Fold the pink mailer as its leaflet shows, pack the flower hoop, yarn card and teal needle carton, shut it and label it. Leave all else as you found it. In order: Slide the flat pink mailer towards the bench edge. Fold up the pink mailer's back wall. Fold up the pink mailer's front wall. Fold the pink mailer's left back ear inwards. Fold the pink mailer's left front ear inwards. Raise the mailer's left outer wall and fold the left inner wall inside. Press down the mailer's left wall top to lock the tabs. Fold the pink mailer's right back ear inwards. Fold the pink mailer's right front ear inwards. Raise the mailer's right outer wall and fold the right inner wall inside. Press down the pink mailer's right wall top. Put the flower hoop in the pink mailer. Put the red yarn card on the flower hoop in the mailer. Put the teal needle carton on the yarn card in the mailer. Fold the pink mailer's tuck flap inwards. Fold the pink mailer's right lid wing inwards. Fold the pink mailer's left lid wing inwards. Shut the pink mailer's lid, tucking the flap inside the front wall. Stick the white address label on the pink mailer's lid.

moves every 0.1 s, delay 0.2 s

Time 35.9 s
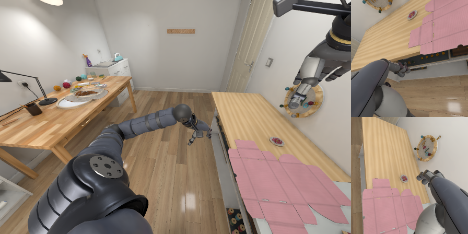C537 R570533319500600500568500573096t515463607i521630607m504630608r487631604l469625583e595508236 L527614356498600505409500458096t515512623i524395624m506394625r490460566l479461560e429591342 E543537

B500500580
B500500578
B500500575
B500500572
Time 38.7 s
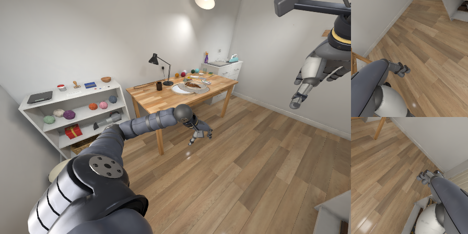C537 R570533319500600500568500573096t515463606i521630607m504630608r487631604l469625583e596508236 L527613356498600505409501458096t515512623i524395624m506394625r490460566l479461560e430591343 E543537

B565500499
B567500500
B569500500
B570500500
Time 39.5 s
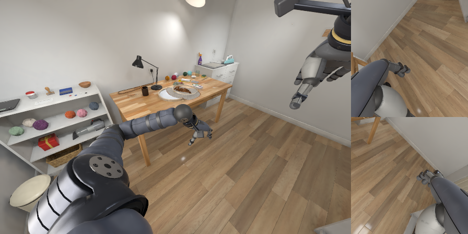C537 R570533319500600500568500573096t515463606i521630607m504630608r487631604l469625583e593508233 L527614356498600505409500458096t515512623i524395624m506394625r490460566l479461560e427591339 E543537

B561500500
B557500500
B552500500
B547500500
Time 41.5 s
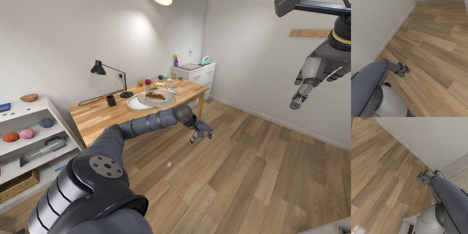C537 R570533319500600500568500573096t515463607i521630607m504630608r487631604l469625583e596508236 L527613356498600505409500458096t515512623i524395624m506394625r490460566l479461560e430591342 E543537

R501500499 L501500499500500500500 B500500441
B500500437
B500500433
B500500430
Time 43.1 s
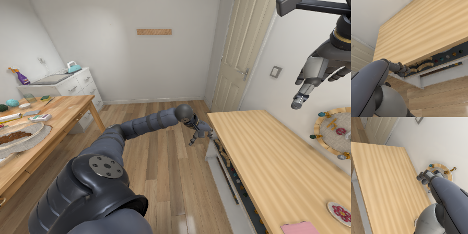C537 R570533319500600500568500573096t515463606i521630607m504630608r487631604l469625583e596508235 L528614356498600505409500458096t515512623i524395624m506394625r490460566l479461560e431591342 E543537

B500500423
B500500426
B500500429
L499499499 B500500432
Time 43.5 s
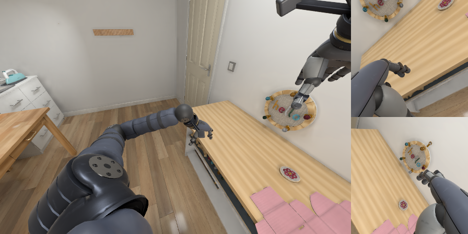C537 R570533319500600500568500573096t515463606i521630607m504630608r487631604l469625583e596508235 L528614356498600505409500458096t515512623i524395624m506394625r490460566l479461560e431591342 E543537

R499500500 B500500436
L499500500 B500500441
B500500446
B500500450
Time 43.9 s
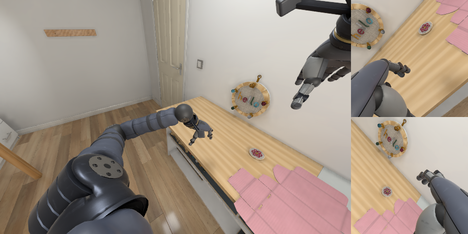C537 R570533319500600500568500573096t515463606i521630607m504630608r487631604l469625583e596508235 L528614356498600505409500458096t515512623i524395624m506394625r490460566l479461560e431591343 E543537

B500500455
R499500500 B500500461
L499500500 B500500467
B500500472
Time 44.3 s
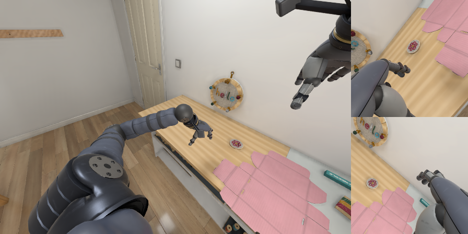C537 R570533319500600500568500573096t515463606i521630607m504630608r487631604l469625583e596508235 L528614356498600505409500458096t515512623i524395624m506394625r490460566l479461560e430591343 E543537

B500500478
B500500484
R499500501 L499499500 B500500490
hold
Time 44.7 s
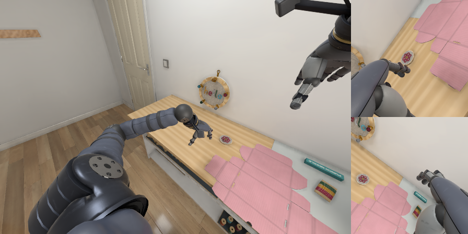C537 R570533319500600500568500573096t515463606i521630607m504630608r487631604l469625583e596508235 L528614356498600505409500458096t515512623i524395624m506394625r490460566l479461560e430591342 E543537

L499500500
hold
hold
hold
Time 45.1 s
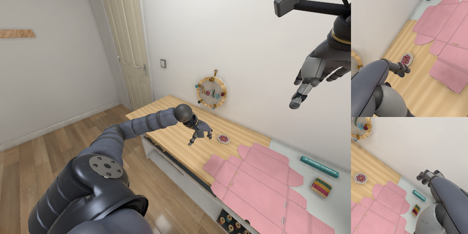C537 R570533319500600500568500573096t515463607i521630607m504630608r487631604l469625583e596508236 L527614356498600505409500458096t515512623i524395624m506394625r490460566l479461560e430591342 E543537

E498501
E482505
E452514
E418524
E391532
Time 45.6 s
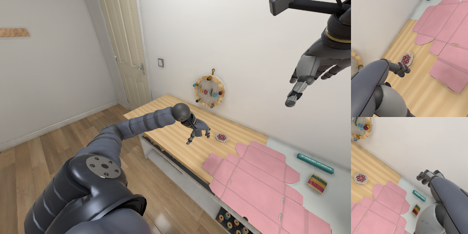C538 R563533324500600500563500578096t515463606i521630607m504630608r487631604l469625583e595508243 L518613358497600505412500452096t515512623i524395624m506394625r490460566l479461560e422591337 E539538

E380536
E386534
E409528
E444517
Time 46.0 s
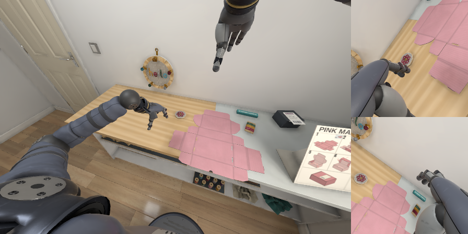C546 R512530347500600500519500598096t515463606i521630607m504630608r487631604l469625583e578505290 L456611356496600503445500416096t515512623i524395624m506394625r490460566l479461560e381588292 E511547

hold
hold
hold
hold
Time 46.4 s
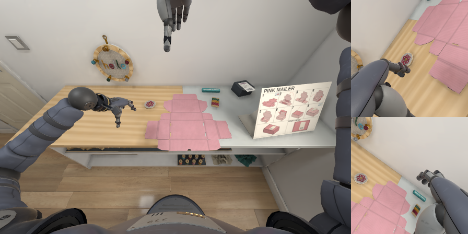C550 R490529348500600500500500600096t515463606i521630607m504630608r487631604l469625583e566504305 L433610346495600502462500407096t515512623i524395624m506394625r490460566l479461560e372587270 E500550

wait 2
Rt500504503i500495504m500496504r500496504l501496505 L509513509499500501500
Rt500511509i500487510m500488510r500488510l503490511 L519526517498501501500
Rt500512509i500487510l502490511 L523531521498501501500
Rt500510507i500488509m500488509r500488509l501489510 L523531521499501502500
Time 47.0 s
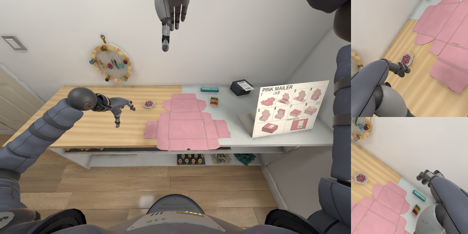C550 R490529349500600500500500600096t515465608i521627609m504628610r487629606l470623586e566504306 L436614349495600501462499407096t515512623i524395624m506394625r490460566l479461560e376591274 E500550

Rt500507504i500488508m500488508r500489508l500488509 L522531520499501502500
Ri500488507m500488507r500489507l500489508 L522530520499501501500
Rt500504502i500486505m500488504r500488505l501490506 L522530520499501501500
Rt500504503i500486503m500488502r500487502l501492505 L522530520499501501500
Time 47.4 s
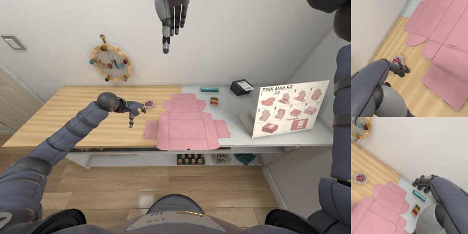C550 R490529349500600500500500600096t515479618i521610623m504610623r487611619l471606601e566504305 L447629359492600498460495408096t515512623i524395624m506394625r490460566l479461560e387599282 E500550

Rt500507504m500489501r500489501l501493504 L522530520498501501500
Rt500508504i500488500m500487500r500488500l500496502 L520528519
Rt500512504i500489500m500488500r500488500l500495502 L512517511500500501500
Rt500512503i500489500m500488500r500489500l500489503
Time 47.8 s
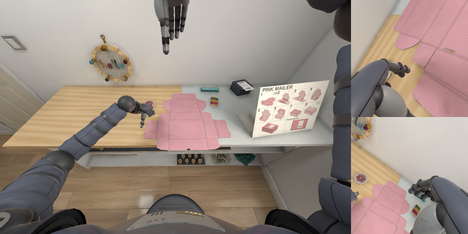C550 R490529348500600500500500600094t515486622i521594626m504596625r487596622l473597606e565504305 L456643368491599495459491409096t515512623i524395624m506394625r490460566l479461560e399604288 E500550

Rt500509501i500496500m500495500r500495500l500494502
Rt500513500i500497500m500495500r500495500l499496500
Rt500511500l499501499 L500500500
Rt500511500
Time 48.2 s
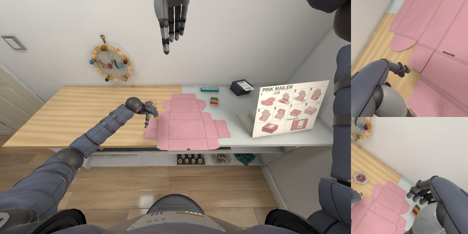C550 R490529348500600500500500600072t515497625i521584626m504585625r487587622l473585610e566504305 L457644369490599495459491409096t515512623i524395624m506394625r490460566l479461560e400604289 E500550

Rt501508501i500494500m500497500l499502498
R501500500t500502500i500499500m500499500l499505498
Rt500507500i500497500m500498500l500502498
Rt500500499i500503500m500501500
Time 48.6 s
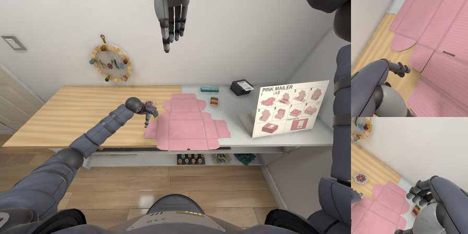C550 R490529349500600500500500600055t515510625i521580626m504582625r487583622l473585610e566504305 L457644369490599495459491409096t515512623i524395624m506394625r490460566l479461560e400604289 E500550

Rl500499500
hold
R500500500t500499500m500501500
R501502502500499500500
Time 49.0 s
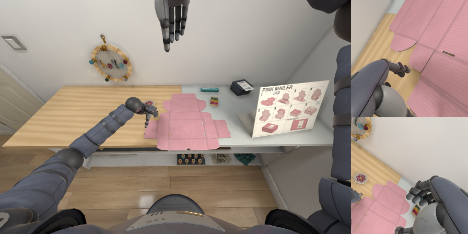C550 R490529349500600500500500600057t515511624i521583626m504582625r487583622l473586609e566504305 L457644369490599495459491409096t515512623i524395624m506394625r490460566l479461560e400604289 E500550

R502506506499498501500
R504510510498496502500e507514508
R506514514497494503500e510520511
R508519518497493503500e512525512
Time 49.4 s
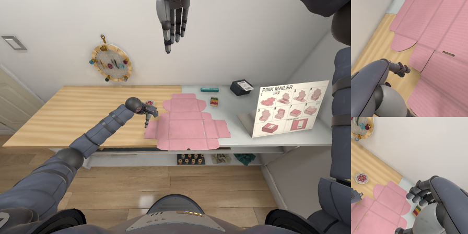C550 R491532351499600499496501600057t515511624i521583626m504583625r487583622l472585609e568507307 L457644369490599495459492409096t515512623i524395624m506394625r490460566l479461560e400604289 E500550

R511524521497493504500e514530512
R513528523497492505500e517536512
R516533526497491505500e518540511
R521539528498491504500e520544509
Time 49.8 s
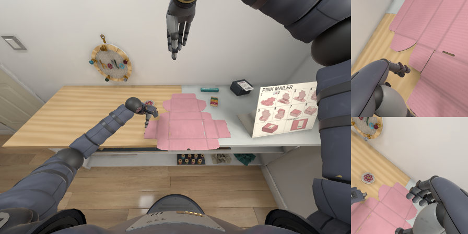C550 R495542360493600493485506599057t515511624i521583626m504583625r487583622l472585609e574520312 L457644369490599495459492409096t515512623i524395624m506394625r490460566l479461560e400604289 E500550

R525544528499492504500e521548506
R529549527499493504500e523550501
R533555526500494503500e523551497
R537559523501494502500e524552492 Le499499500
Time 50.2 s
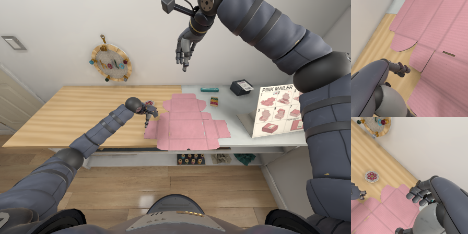C550 R507564374488599489471507595057t515511624i521583626m504583625r487583622l472585609e583541315 L457644369490599495459491409096t515512623i524395624m506394625r490460566l479461560e400604289 E500550

R540562519502495501500e524551487
R543564515502496499500e522550483
R546564511502497498500e521545480
R547563506502497496500e521540476
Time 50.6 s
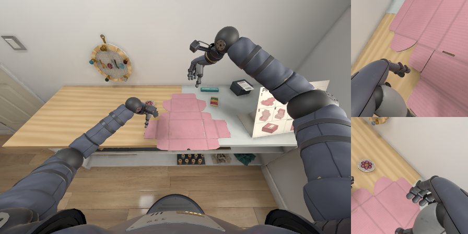C550 R523588381488599490464505593057t515511624i521583626m504583625r487583622l472585609e593564310 L457644369490599495459491409096t515512623i524395624m506394625r490460566l479461560e400604289 E500550

R547561500503497495500e520535475
R546557496503497494500e518531474
R544552493502497493500e515526475
R541546491501498493500e513521476
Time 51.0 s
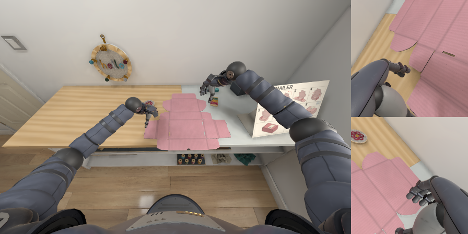C550 R544616382495600493460505592057t515511624i521583626m504583625r487583622l472585609e602580299 L457644369490599495459491409096t515512623i524395624m506394625r490460566l479461560e400604289 E500550

R536540489501498493500e512517478
R531533489501498494500e510513481
R525526491501498495500e508510485
R519519493500499496500e506506489
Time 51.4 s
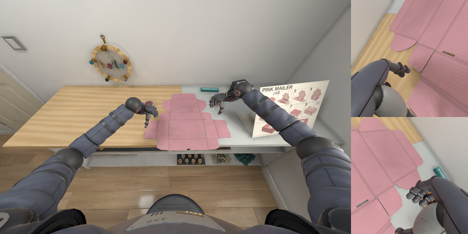C550 R561634378506600495457507590057t515511624i521583626m504583625r487583622l472585609e607588289 L457644369490599495459491409096t515512623i524395624m506394625r490460566l479461560e400604289 E500550

R511511495500499497500e503504493
hold
R500501499
R500500500
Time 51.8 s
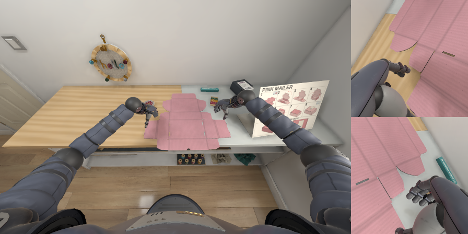C550 R567640376510599495456509589057t515511624i521583626m504583625r487583622l472585609e609590285 L457644369490599495459492409096t515512623i524395624m506394625r490460566l479461560e400604289 E500550

hold
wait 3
R499499499
hold
hold
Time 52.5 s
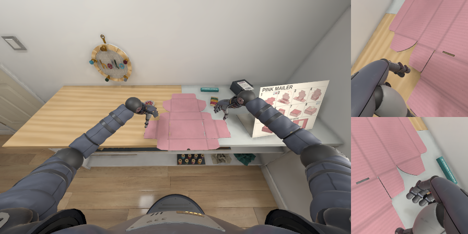C550 R567640376510599495456509589057t515511624i521583626m504583625r487583622l472585609e609590286 L457644369490599495459491409096t515512623i524395624m506394625r490460566l479461560e400604289 E500550

R500502500 L500501500
R500510500 L501510500
R500519499 L501520499
R500523499 L501521499
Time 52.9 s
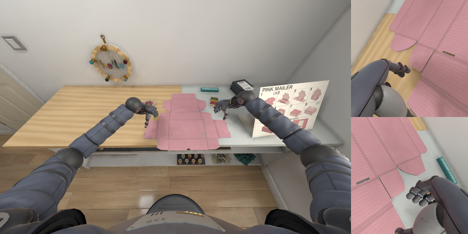C550 R567641376510599495456509589057t515511624i521583626m504583625r487583622l472585609e608590285 L457646369490599495459491409096t515512623i524395624m506394625r490460566l479461560e400604289 E500550

R500522500 L501517499
R500519500 L502511497
R500515498 L503506494
R499509496 L502502491
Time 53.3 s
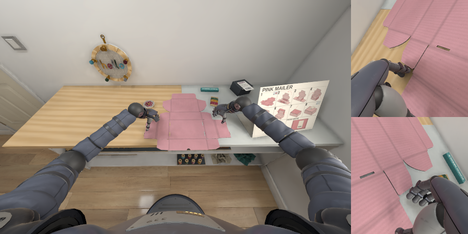C550 R567651375510599495456509589057t515511624i521583626m504583625r487583622l472585609e606594285 L458653368490599495459492409096t515512623i524395624m506394625r490460566l479461560e402607287 E500550

R497505494 L499502488
R497503492 L496502487
R496502489 L494502486m501502501
R495502487 L491501484
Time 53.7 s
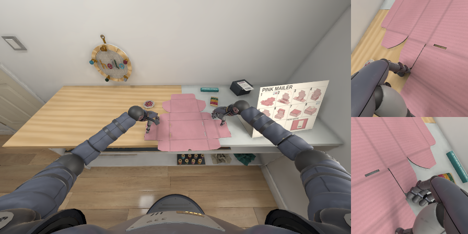C550 R566653373510599496456508590058t515511624i520584625m504583625r487583622l472585609e607595283 L458653363490599496459492409096t515512623i524394624m506392625r490460566l479461560e399608284 E500550

R494502486i501498500 L488501483m501503501
R491502485 L485502482499499500500m501504501
R489502484 L484502482
R486502483499499500500i501498500 L482502482
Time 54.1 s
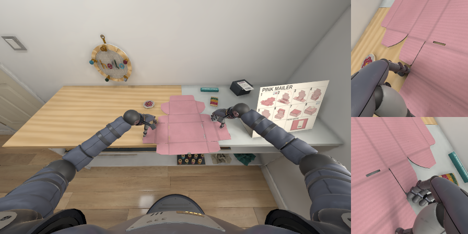C550 R563653368510599496456508590058t515511624i521584625m504583625r487583622l472585609e609596280 L453653357490599496460493409096t515512623i524394624m507392625r490460566l479461560e393608278 E500550

R484502483 L481502483m499504500
R482502483 L481502484
R481502483i501499500 L481502485498499501500
R481502484 L482501487i499501500
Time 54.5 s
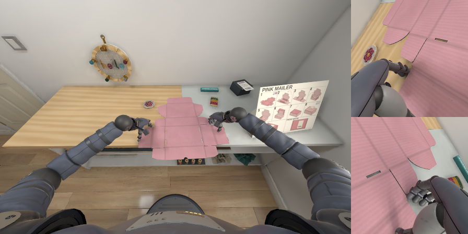C550 R557653361510599496456508589057t515511624i521582625m504583625r487583622l472585609e610597277 L446653350491599496460493409096t515512623i524394624m507395625r490460566l479461560e386606271 E500550

R482502486 L485500490
R483502488499499500500i501500500 L490494497m499501501
R486501490 L497488502499499500500
R493494497i501501500 L515487495500496498500i501499500m500498500
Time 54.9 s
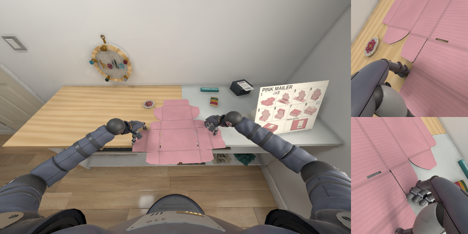C550 R549653355510599496456508589056t515511624i521582625m504583625r487583622l472585609e609599276 L440652346490599495461492408096t515512623i523395624m506396625r490460566l479461560e381603267 E500550

R500488504499500501500 L533490484501493497500
R504488511499504506500 L542492478501492497500
R504493516499508512500i499501500 L544492476501491497500
R504496517499510514500 L545494477501491496500e527521503
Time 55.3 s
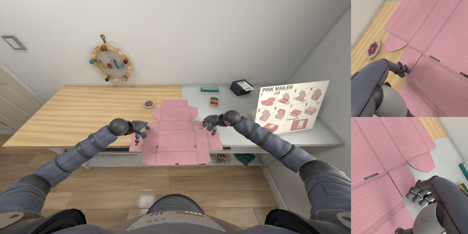C550 R548649357503600495459506591057t515511624i522582625m504583625r487583622l472585609e609598277 L454647339495600496470494405096t515512623i524394624m506394625r490460566l479461560e386607267 E500550

R504497517499510515500 L545496480501491497500e531522505
R504497517500510515500e500500499 L546500484501491498500e540524507
R504497517500510515500 L549504488502491499500e546523508
R504497517499510515500 L550505491502492500500
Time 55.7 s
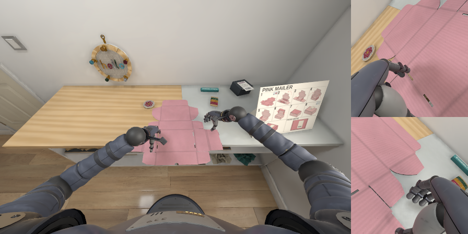C550 R549648364483598494470500595057t515511624i521583625m504583625r487583622l472585609e609599276 L472646332500600497482497402096t515512623i524394624m506394625r490460566l479461560e400617269 E500550

R503498516499510515500 L550505491501492500500
R503499516499510515500 L550505491501492500500
R503499516499510515500 L546505491501492500500
R504498516499510515500 L528503494501495500500
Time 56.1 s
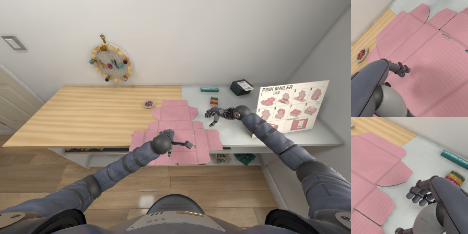C550 R549647372457590498488497599057t515511624i521583625m504583625r487583622l472585609e607601276 L497648327500600499497499400096t515512623i524394624m506394625r490460566l479461560e423625272 E500550

R503498516499509515500 L509501498
R502498516499510514500
R502498516499510514500
R503499515499510515500
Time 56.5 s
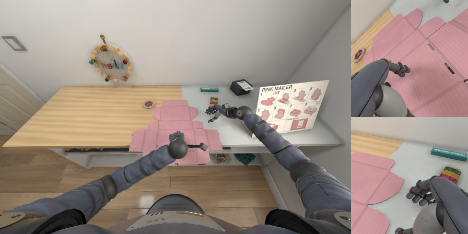C550 R550645380438578504503498600057t515511624i521583625m504583625r487583622l472585609e604604277 L502649326500600500500500400096t515512623i524394624m506394625r490460566l479461560e431627272 E500550

R503499514500509514500
R502499509500506509500
hold
hold
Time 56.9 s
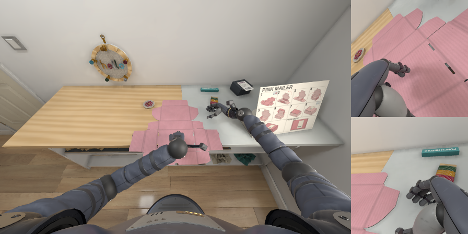C550 R550645385426567510514500599057t515511624i521583625m504583625r487583622l472585609e599607278 L502649326500600500500500400096t515512623i524394624m506394625r490460566l479461560e430627272 E500550

hold
R500502501500499500500 L501505500
R499503503500499501500 L502511501
R498502504500499501500 L502513502500501500500
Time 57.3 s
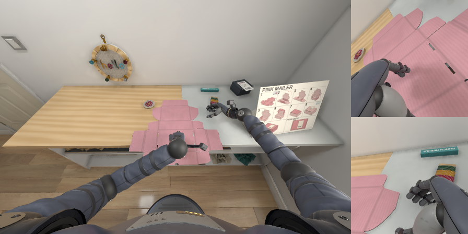C550 R550645385426566510514500599057t515511624i521583625m504583625r487583622l472585609e599607278 L502651326500600500500500400096t515512623i524394624m506394625r490460566l479461560e430627272 E500550

R498502503501499501500 L503512501501501500500e497500500
R499502503501499502500 L502509499506500500500
R499503503500498502500 L500508498512500500500
R499502504 L500508497514500500500m501499500
